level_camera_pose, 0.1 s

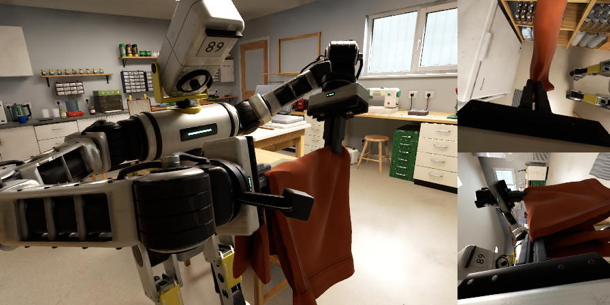R 45 145 386, 46 20 87, 9 96 -27, 4. L 202 148 520, -22 85 -47, -62 26 74, 6. Base. Camera 549, -1 27 96, 100 5 0
R511536346546520587509596473004 L550537380478585453438526574006 B500500500

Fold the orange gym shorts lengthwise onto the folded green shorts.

R511536346546520587509596473001 L550537380479585452438526574006 B506500511
